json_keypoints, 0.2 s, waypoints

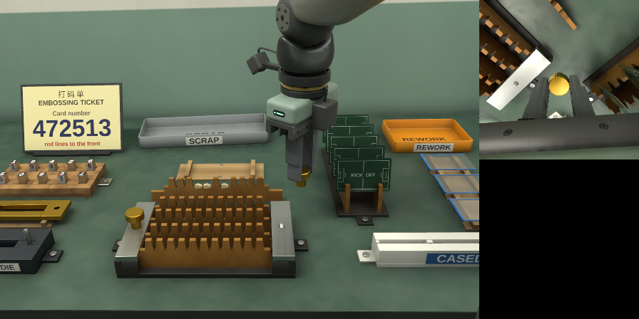R 421 204 893, 1 0 -100, 78 -63 1, 25. Camera -205 260 1239, 88 5 -47, 4 -100 -3
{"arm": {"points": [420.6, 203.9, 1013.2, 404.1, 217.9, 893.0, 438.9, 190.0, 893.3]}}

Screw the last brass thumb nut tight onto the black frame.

{"arm": {"points": [393.4, 216.5, 1013.5, 383.6, 215.4, 893.5, 403.4, 218.2, 893.5]}}
